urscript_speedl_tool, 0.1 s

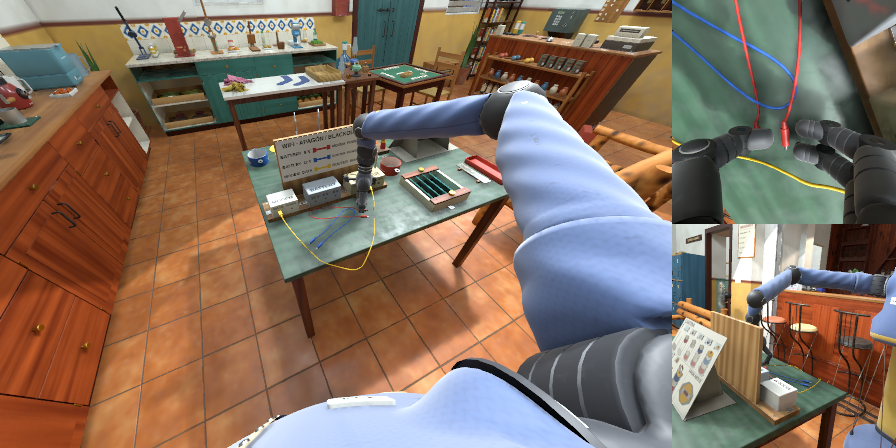R 115 690 770, -1 99 -16, 11 16 98, 24, tips 0 -24 159, 15 23 160, -15 22 160. Base. Camera 713, 0 72 69, 100 0 0

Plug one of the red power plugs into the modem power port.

speedl(in_tool([-0.001, 0.026, 0.048, 0.00, 0.00, 0.00]), a=5)
rq_move(216)
set_thumb([0.000, 0.000, 0.000])
set_index([0.000, 0.000, 0.000])
set_middle([0.000, 0.000, 0.000])
set_base([0.000, 0.000, 0.00])
